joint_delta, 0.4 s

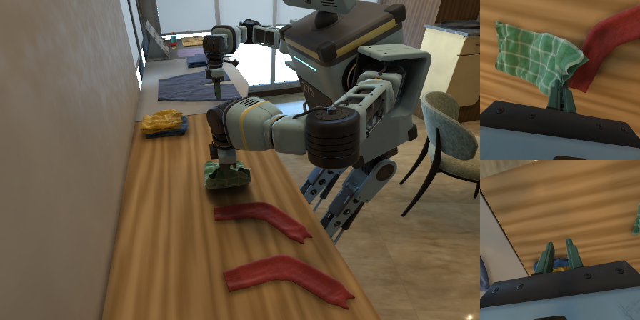R joints 118 70 -93 124 92 -91 54, 401 -327 982, 0 0 -100, 2 100 0, 24. L joints 114 46 -100 110 -88 72 -121, 466 175 916, 0 -17 -98, 8 98 -17, 2. Torso joints 438. Base. Camera 580 905 1445, -18 -82 -55, -97 23 -4

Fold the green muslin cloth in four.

R500500501500500500500500 L531400475486463586590501 B500500500
